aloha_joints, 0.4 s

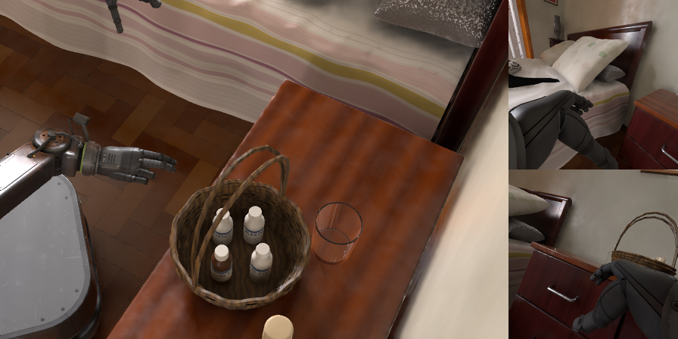R joints -10 10 -46 85 -86 -62 129, 407 -91 155, 70 1 -71, 61 -53 59, 64, tips 13 1 105, 20 77 106, 6 78 106, -8 34 55, -18 33 50. L joints -22 23 -1 118 26 -31 52, 440 204 272, 41 -64 -65, -88 -46 -10, 81, tips 13 10 103, 18 -89 104, 3 -89 105, -11 -90 102, -24 -88 86. Torso joints 619. Camera 332 -808 1214, 20 52 -83, 96 -29 5
[-0.387, 0.400, -0.024, 2.064, 0.460, -0.540, 0.902, 1.00, 0.013, 0.010, 0.103, 0.018, -0.089, 0.104, 0.003, -0.089, 0.105, -0.011, -0.090, 0.102, -0.024, -0.088, 0.086, -0.171, 0.181, -0.797, 1.476, -1.498, -1.089, 2.245, 0.80, 0.013, 0.001, 0.105, 0.020, 0.077, 0.106, 0.006, 0.078, 0.106, -0.008, 0.034, 0.055, -0.018, 0.033, 0.050, 0.619]

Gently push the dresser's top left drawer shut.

done
